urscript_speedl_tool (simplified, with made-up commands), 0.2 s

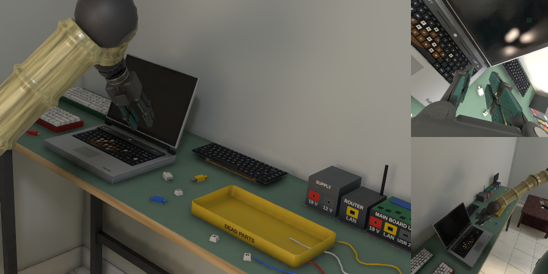R -138 626 1706, 39 85 35, 92 -35 -18, 36. Camera 779, 3 37 93, 100 -7 0

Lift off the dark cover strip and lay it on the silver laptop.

speedl(in_tool([0.050, -0.084, 0.060, 0.35, -0.11, -0.58]), a=5)
rq_move(173)
